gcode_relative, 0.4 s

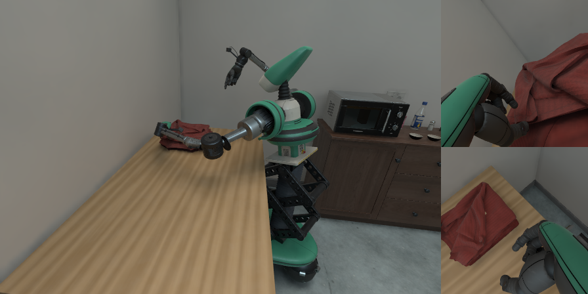R 462 36 1166, -22 64 -73, 76 -36 -54, 27, tips 15 18 124, 15 76 125, 6 43 74, -10 40 66, -21 39 59. L 606 393 884, 38 -38 -84, -61 58 -54, 15, tips 19 -26 125, 14 -68 126, 6 -44 74, -10 -41 63, -21 -40 58. Base. Camera -498 1199 1434, 59 -69 -42, -75 -66 4

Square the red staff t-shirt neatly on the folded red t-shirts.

T2 G91 G1 X-9.7 Y7.6 Z1.4 A-6.4 B-6.5 C0.4 S20.9
T2 M100 (thumb) -4.1 -4.0 0.6
T2 M100 (index) 2.7 6.6 1.2
T2 M100 (ring) 0.0 0.1 2.1
T2 M100 (little) 0.1 0.2 1.1
